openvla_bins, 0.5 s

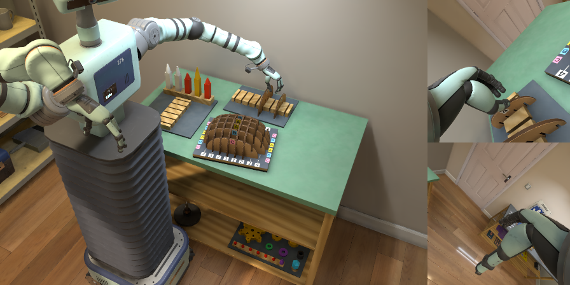R -245 -8 893, 0 75 67, 89 30 -34, 81, tips 13 -10 103, 18 89 104, 3 90 105. L 274 -239 1829, 9 78 63, -90 -20 38, 14, tips 13 -26 104, 18 -53 105, 3 -54 106. Base. Camera 1190, 0 -74 -67

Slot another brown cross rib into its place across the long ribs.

128 128 128 128 128 128 255 128 128 128 128 128 128 128 128 128 112 105 172 128 133 131 46 128 128 128 128 128 128 128 128 128 128 128 128
